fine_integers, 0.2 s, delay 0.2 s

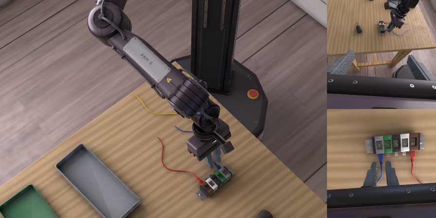R 538 105 26, 16 20 -97, 80 -60 0, 16. L 371 388 299, 49 -58 -65, -74 -67 5, 110. Camera 1154 157 1381, -48 -14 -87, -23 97 -3
53762,10547,2607,-26861,-13513,-3540,1592,37057,38839,29882,23479,-10003,10493,11000

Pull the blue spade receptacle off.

53861,10700,2178,-26853,-13506,-3555,0,37058,38840,29881,23483,-10014,10504,11000
